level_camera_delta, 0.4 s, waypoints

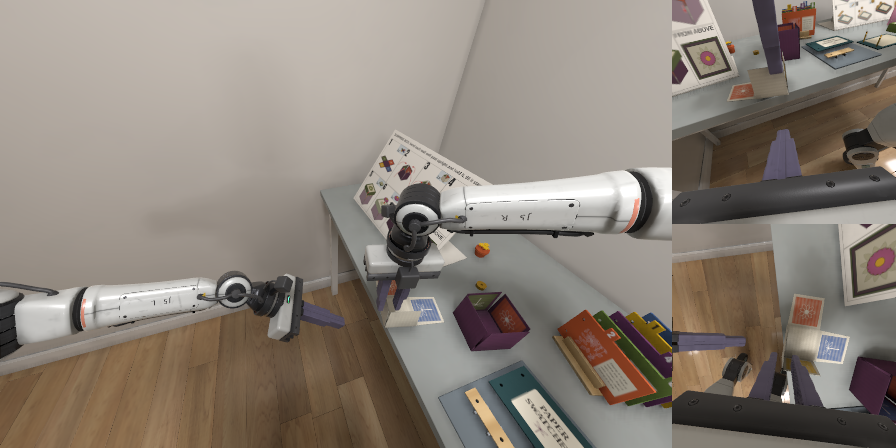R 116 457 260, -1 100 0, 100 2 5, 26. L 5 540 257, 79 62 4, 5 0 -100, 0. Base. Camera 1314, 0 65 76, 100 0 0

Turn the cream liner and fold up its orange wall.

R500511499501501500474 L499514491 B500500500
